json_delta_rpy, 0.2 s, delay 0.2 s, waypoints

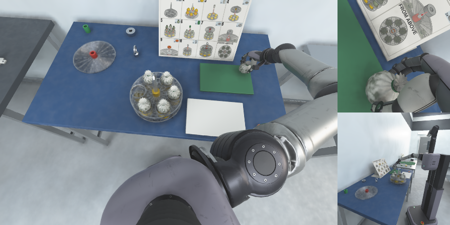R 403 -588 53, -1 0 -100, 99 -16 -1, 45, tips 13 9 104, 20 67 105, 5 67 105, -8 34 53. Base. Head -24 67. Camera 103 -27 643, 36 -16 -92, -41 -91 0

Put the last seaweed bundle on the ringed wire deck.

{"arm": {"position": {"x": 44.3, "y": 55.3, "z": 74.0}, "rotation": {"roll": -0.4, "pitch": -0.4, "yaw": 0.5}, "grip": 0.36, "thumb": {"thumb_x": 0.5, "thumb_y": 11.0, "thumb_z": -0.9}, "index": {"index_x": -0.5, "index_y": -6.4, "index_z": -0.6}, "middle": {"middle_x": 0.0, "middle_y": -6.6, "middle_z": -0.9}, "ring": {"ring_x": 0.0, "ring_y": 0.0, "ring_z": -2.0}}, "base": {"forward": 0.1, "left": 0.0, "turn_left": 0.0}}
